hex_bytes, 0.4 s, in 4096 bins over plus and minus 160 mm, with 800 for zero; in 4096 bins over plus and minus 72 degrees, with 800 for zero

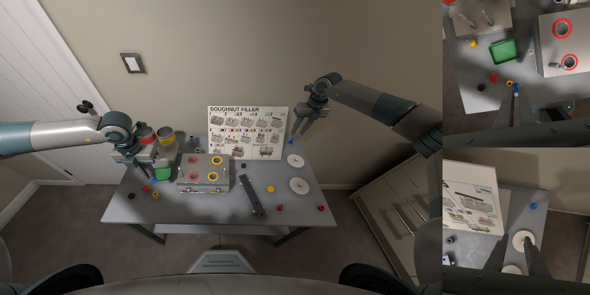R 390 515 553, 0 100 8, 100 1 -1, 36. L -288 528 309, 0 100 1, 100 0 -2, 10. Base. Head 0 49. Camera 703, 0 75 66, 100 0 0

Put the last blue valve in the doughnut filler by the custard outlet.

AF59F1B14800835800B8E873C8B74F800800800FFF800800800800800
